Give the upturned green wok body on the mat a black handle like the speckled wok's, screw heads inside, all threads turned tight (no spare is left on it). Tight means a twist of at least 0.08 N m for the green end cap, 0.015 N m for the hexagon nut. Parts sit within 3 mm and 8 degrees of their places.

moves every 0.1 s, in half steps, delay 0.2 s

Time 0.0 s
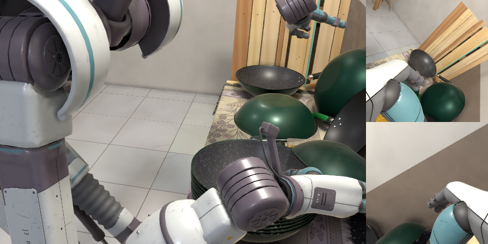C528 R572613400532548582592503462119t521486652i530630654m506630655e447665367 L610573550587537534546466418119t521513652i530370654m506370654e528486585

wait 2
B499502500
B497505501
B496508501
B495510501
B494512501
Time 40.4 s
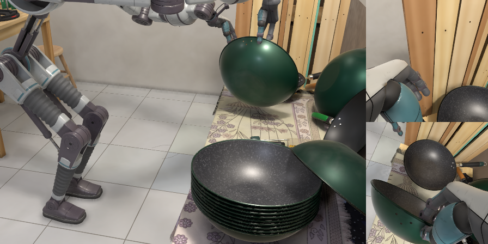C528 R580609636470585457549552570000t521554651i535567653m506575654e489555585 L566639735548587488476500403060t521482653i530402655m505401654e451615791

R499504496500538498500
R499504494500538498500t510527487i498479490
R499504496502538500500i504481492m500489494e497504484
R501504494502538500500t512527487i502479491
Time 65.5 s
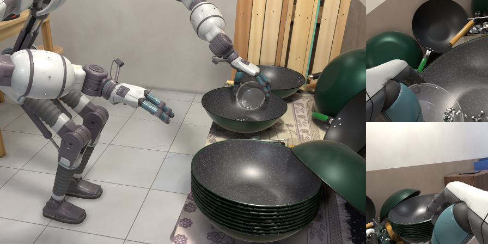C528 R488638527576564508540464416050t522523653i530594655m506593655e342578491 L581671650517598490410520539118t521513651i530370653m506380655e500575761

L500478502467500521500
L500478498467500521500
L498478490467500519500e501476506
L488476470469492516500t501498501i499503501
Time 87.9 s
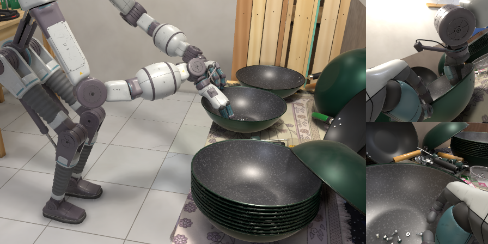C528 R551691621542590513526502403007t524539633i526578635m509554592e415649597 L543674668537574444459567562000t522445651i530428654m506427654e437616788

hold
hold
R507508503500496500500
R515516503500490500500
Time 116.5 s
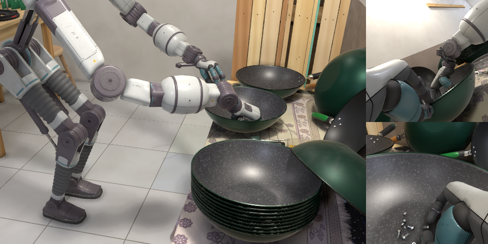C528 R571699622496590544600504499007t525538633i526577635m509554593e438630568 L543674668537574444459567562000t522445651i530428654m506427654e437616788

Rt499500500
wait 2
Rt500503500i501496500
Rt500505500i501495500
hold
Ri500495500
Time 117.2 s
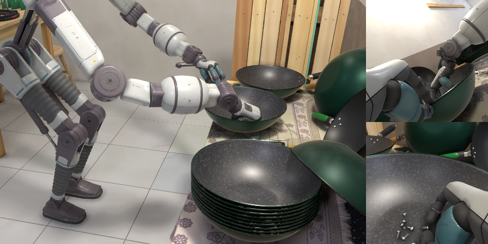C528 R571699622497590544600504499005t524540633i527576635m509554593e438630568 L543674668537574444459567562000t522445651i530428654m506427654e437616788

Rt499503500i500495500
Ri500495500
Rt500503500i501495500
Rt500499500i500499500
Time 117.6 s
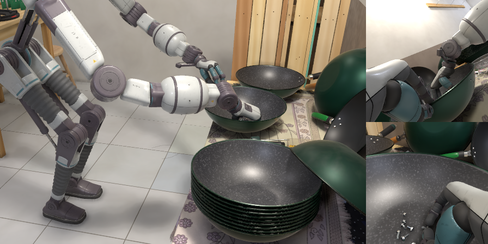C528 R571699622497590544600504499000t524545633i527569636m509554593e438630568 L543674668537574444459567562000t522445651i530428654m506427654e437616788

Rt500501499i500499499m500500499
Rm500500496
Rt500502499i500498499
Rm500500496
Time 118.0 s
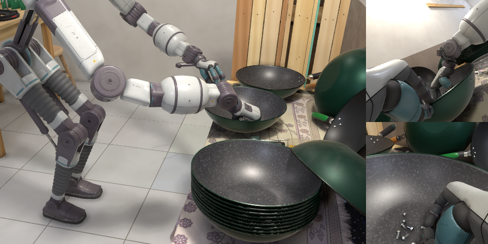C528 R571699622497590544600504499000t524545633i527568635m509554592e438630568 L543674668537574444459567562000t522445651i530428654m506427654e437616788

Rm500500497
Rm500500497
hold
R500498502
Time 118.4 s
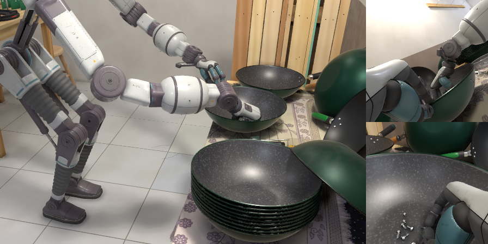C528 R571699622497590544600504499000t524545633i527568635m509554587e438630568 L543674668537574444459567562000t522445651i530428654m506427654e437616788

R500492502
R502488500
R502490500
R500494500
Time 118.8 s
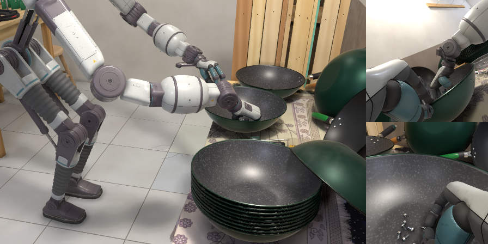C528 R571697622497590544600504499000t524545633i527568635m509554586e438630568 L543674668537574444459567562000t522445651i530428654m506427654e437616788

Lt502485494
hold
hold
R491484504496490503500
R479470508491478504500
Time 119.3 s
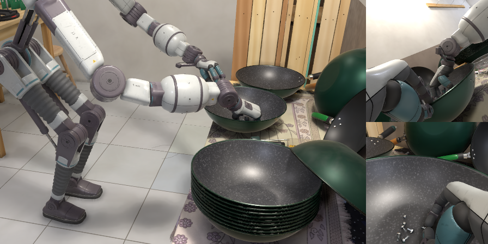C528 R571697622497590544600504499000t524545633i527568635m509554586e438630567 L543674668537574444459567562000t522445651i530428654m506427654e437616788

R475468507489470504500
R471478508487466507500
R469484510487466507500
R468484513487466507500
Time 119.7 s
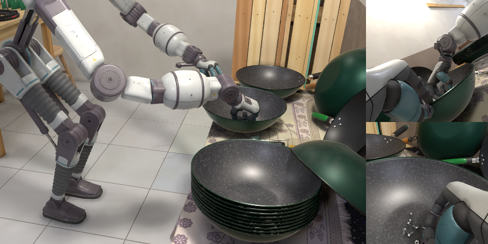C528 R565691624486593535598508519000t524545633i527568635m509554586e440626563 L543674668537574444459567562000t522445651i530428654m506427654e437616788

R467484511487466507500
R467484511487464507500
R467484511485464509500
R467484511485466509500
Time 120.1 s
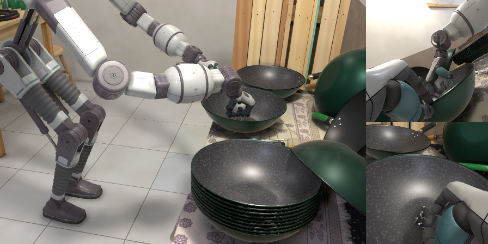C528 R558689626477594523591513539000t524545633i527568635m509554586e444622561 L543674668537574444459567562000t522445651i530428654m506427654e437616788

R468484513487466507500
R465484511487464507500
R465484511487464509500e524476499
R466484513485466509500e525474501
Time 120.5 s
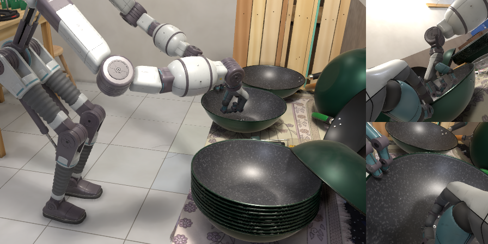C528 R551685628469595506578522559000t524545633i527568635m509554586e448618561 L543674668537574444459567562000t522445651i530428654m506427654e437616788

R465486511485466507500
R466486513487466507500
R466486513487466509500
R464486513487466507500
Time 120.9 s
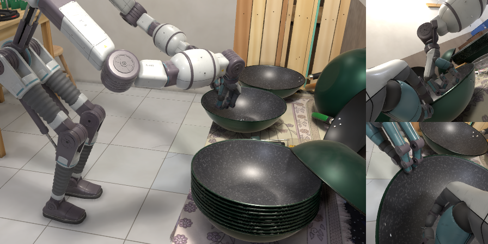C528 R543682629465593488559532574000t524545633i527568635m509554586e452614561 L543674668537574444459567562000t522445651i530428654m506427654e437616788

R460492512487468507500
R455500511489474506500
R471500508495486503500
R490500502498496502500
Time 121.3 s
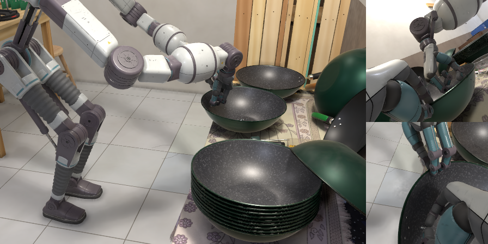C528 R534680632466589470537542583000t524545633i527568635m509554586e454612562 L543674668537574444459567562000t522445651i530428654m506427654e437616788

hold
hold
hold
hold
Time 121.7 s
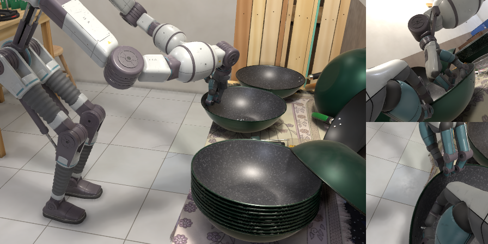C528 R532680632466589468535543583000t524545633i527568635m509554586e454612562 L543674668537574444459567562000t522445651i530428654m506427654e437616788

R498502500
R496502501
R494502499
hold
R498502498
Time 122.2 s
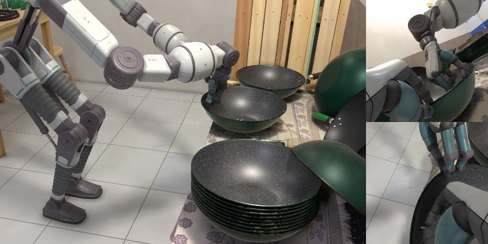C528 R531680632466589468535543583000t524545633i527568635m509554586e453613561 L543674668537574444459567562000t522445651i530428654m506427654e437616788

R498502500
R498504500
hold
R500502500
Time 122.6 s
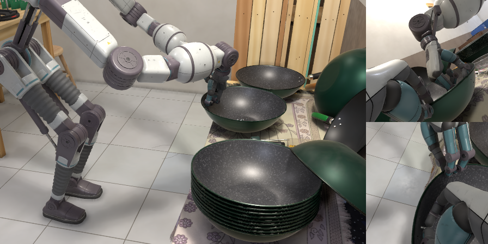C528 R531680632466589468535543583000t524545633i527568635m509554586e453613561 L543674668537574444459567562000t522445651i530428654m506427654e437616788

R500502500
hold
R500504500
hold
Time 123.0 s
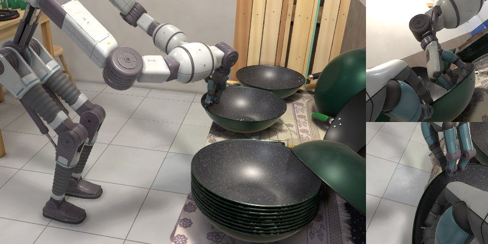C528 R531681632466589468535543583000t524545633i527568635m509554586e453613561 L543674668537574444459567562000t522445651i530428654m506427654e437616788

hold
R500502500
R500504500
hold
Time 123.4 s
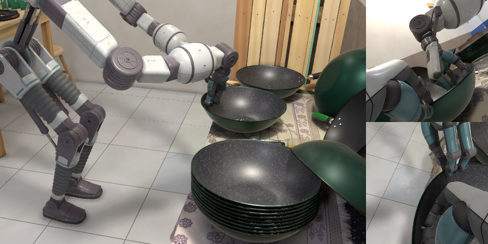C528 R531681632466589468535543583000t524545633i527568635m509554586e453613561 L543674668537574444459567562000t522445651i530428654m506427654e437616788

R498500502
Lt503486494m500506497
hold
R498500500
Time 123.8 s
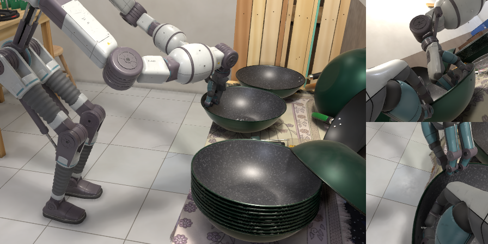C528 R531681632466589468535543583000t524545633i527568635m509554586e453613561 L543674668537574444459567562000t522445651i530428654m506427654e437616788

hold
R498502502
R498502502
hold
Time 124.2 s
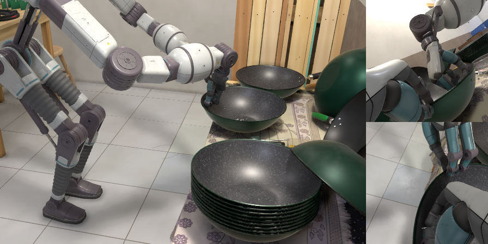C528 R530681632466589468535543583000t524545633i527568635m509554586e453614561 L543674668537574444459567562000t523446651i530429654m506427653e437616788

R498500500
hold
R498502500
hold
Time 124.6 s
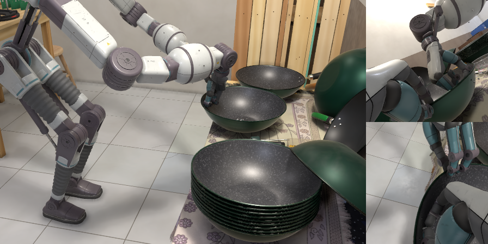C528 R530681632466589468535543583000t524545633i527568635m509554586e452614561 L543674668537574444459567562000t523446651i530429653m506427653e437616788

hold
hold
Rt500501500i500499500
Rt500499500i500499500
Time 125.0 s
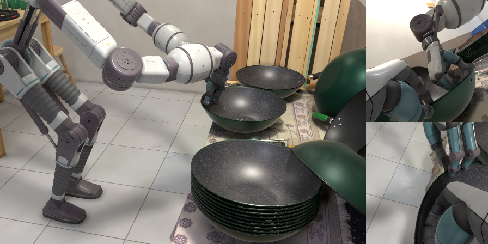C528 R530682632466589468535543583000t524545633i527568635m509554586e452614561 L543674668537574444459567562000t523446651i530429653m506427653e437616788

Ri500501500
hold
Rt500499500i500503500
Rt500497500i499506500m500500503
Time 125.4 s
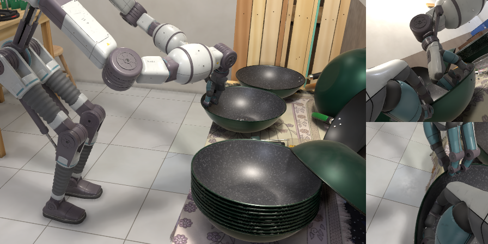C528 R530682632466589468535543583000t524544633i527568635m509554586e452614561 L543674668537574444459567562000t523446651i530429653m506427653e437616788

Rt500498500m500500505
Rt500499500m500500505
Rt500501500
Rm500500502
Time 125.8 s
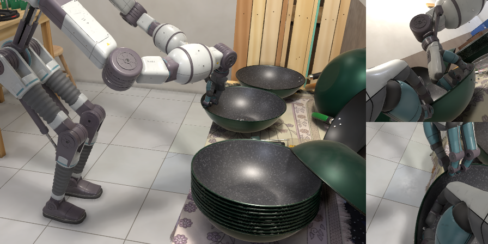C528 R530682632466589468535543583002t524542633i527574635m509554590e452614561 L543674668537574444459567562000t523446651i530429653m506427653e437616788

hold
hold
R502500500m500500501
R506498499
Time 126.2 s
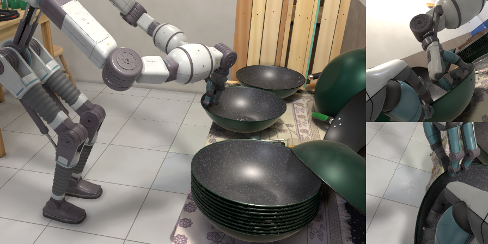C528 R530682632466589468535543583001t524543633i527574635m509554592e452614561 L543674668537574444459567562000t523446651i530429653m506427653e437616788

R508494498
R510494500
R514492499
R520488498
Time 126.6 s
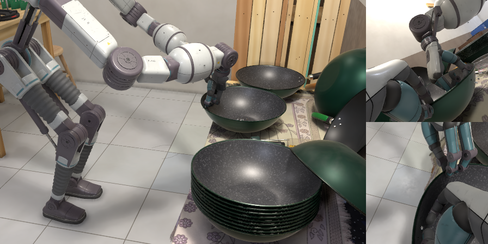C528 R532681632466589468535543583001t524543633i527574635m509554593e453613562 L543674668537574444459567562000t523446651i530429653m506427653e437616788

R518490498
hold
R502498500
hold
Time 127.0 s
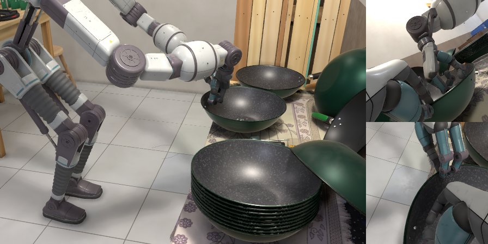C528 R534679632466589468535543583001t524543633i527574635m509554593e455612563 L543674668537574444459567562000t523446651i530429653m506427653e437616788

hold
R519498494502510498500t500496500i499503500
R536498487505522495500
R536502487509530494500e494500489
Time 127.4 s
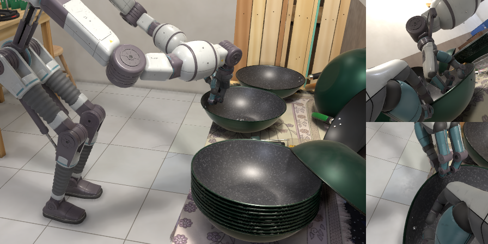C528 R537678631465589471540542582003t524541633i526575636m509554593e455612563 L543674668537574444459567562000t523446651i530429653m506427653e437616788

R526510489509534494500i500502500
R525510491509536492500
R523512491510536490500
R521512494510536490500
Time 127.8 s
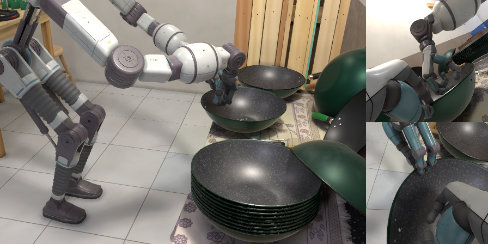C528 R543680630464592484558536573007t524539633i526578636m509554593e453613561 L543674668537574444459567562000t523446651i530429653m506427653e437616788

R521514492509536492500
R523514491509536492500
R523512491511536492500
R521512492511536492500
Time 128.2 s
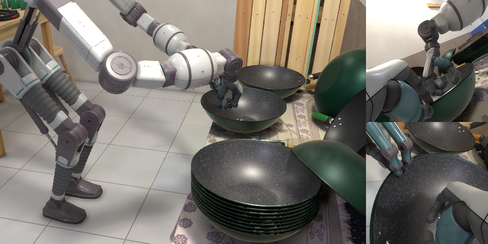C528 R548683628467594500578528556007t524539633i526578636m509554593e448617559 L543674668537574444459567562000t523446651i530429653m506427653e437616788

R521514494509536492500
R521514494508536490500
R519512494508536490500
R519512492509536492500
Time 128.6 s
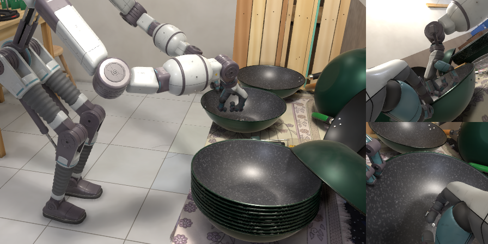C528 R554685627476596516593518531007t524539633i526578636m509554593e442622559 L543674668537574444459567562000t523446651i530429653m506427653e437616788

R521512494511534492500
R519514494509534492500e475524505
R519514494509536492500e475524509
R519514494508536490500e475526515
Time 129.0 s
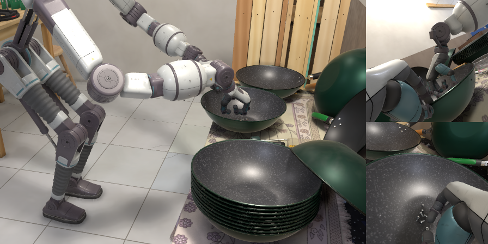C528 R558688626485595527599513510007t524539633i526578636m509554593e437627560 L543674668537574444459567562000t523446651i530429653m506427653e437616788

R519514494508536490500
R520514496509536492500
R520514496509536492500
R520514496509536492500
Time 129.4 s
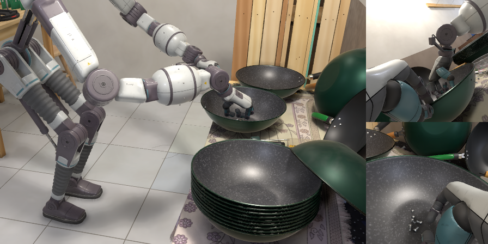C528 R563690625499593535598508483007t524539633i526578636m509554593e432633565 L543674668537574444459567562000t523446651i530429653m506427653e437616788

R518516498509536492500
R518520496507534493500
R514526499505530493500
R510518500503518495500
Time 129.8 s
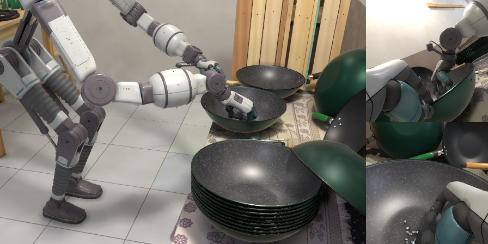C528 R568694624514591540591505458007t524539633i526578636m509554593e428639574 L543674668537574444459567562000t523446651i530429653m506427653e437616788

R504508501
hold
hold
R502510502498484500500
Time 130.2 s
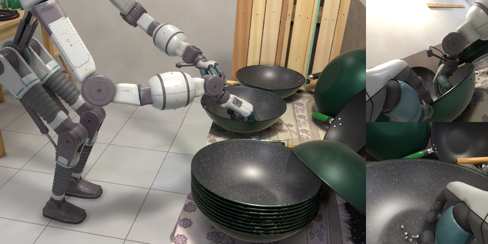C528 R569696624519590540587504451007t524539633i526578636m509554593e427641577 L543674668537574444459567562000t523446651i530429653m506427653e437616788

R504518501500472500500
R505512497500480500500
R500506498500492500500
hold
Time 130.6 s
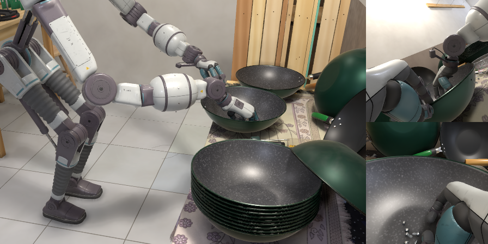C528 R570698624513590542593503463007t524539633i526578636m509554593e429638574 L543674668537574444459567562000t523446651i530429653m506428653e437616788

hold
hold
R502500500
hold
hold
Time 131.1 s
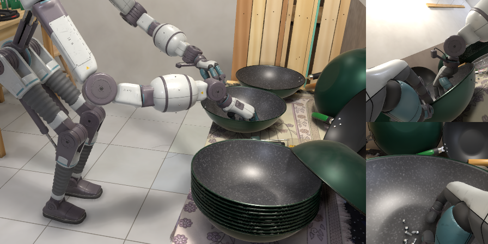C528 R569698624513590542593503464007t524539633i526578636m509554593e429638573 L543674668537574444459567562000t523446651i530429653m506428653e437616788

R500502500
R500504500
hold
hold
R500502500
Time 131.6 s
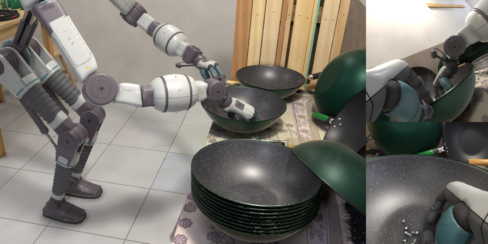C528 R570699624513590542593503464007t524539633i526578636m509554593e429638573 L543674668537574444459567562000t523446651i530429653m506428653e437616788

R500504500
hold
R500504500
Re503498495
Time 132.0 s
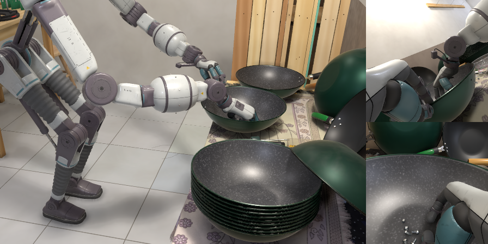C528 R570699624513590542593503464007t524539633i526578635m509554593e429638574 L543674668537574444459567562000t523446651i530429653m506428653e437616788

R500500500
hold
hold
hold
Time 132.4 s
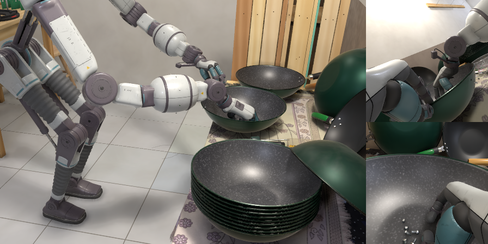C528 R570699624513590542593503464007t524539633i526578635m509554593e430638573 L543674668537574444459567562000t523446651i531429653m506428653e437616788

hold
Lt502486495i500516493m500505498
hold
R500502500
hold
R500504500
hold
R500500500 L500500500
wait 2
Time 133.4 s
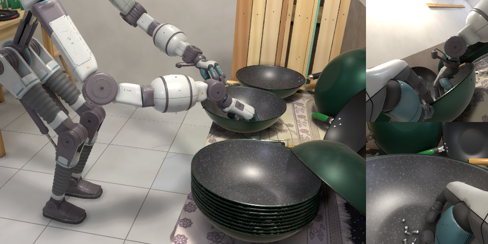C528 R569699624513590542593503464007t524539633i526578635m509554593e429638573 L543674668537574444459567562000t523446651i531429653m506428653e437616788

hold
hold
hold
hold
R500502500
hold
R500504500
hold
R500506500
hold
R500500500t500500501i499500500
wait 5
R497502507
R496500513
